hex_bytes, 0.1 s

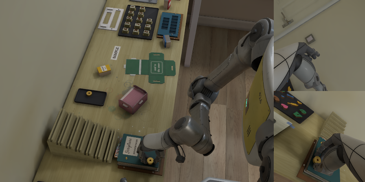R 64 1124 634, 0 100 0, -97 0 23, 17, tips 16 34 134, 26 68 135, 7 66 135, -11 47 60. L -66 806 350, -67 -12 73, 74 2 68, 104, tips 9 10 133, 25 -112 135, 6 -113 135, -11 -113 131. Base. Camera 1176, 1 76 65, 100 -1 0

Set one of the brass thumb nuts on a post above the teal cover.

80E8097EB8057FE69AD398008008007FF80C801800800800800800800800800800800800800000800800800800800800800800800800800800800800800
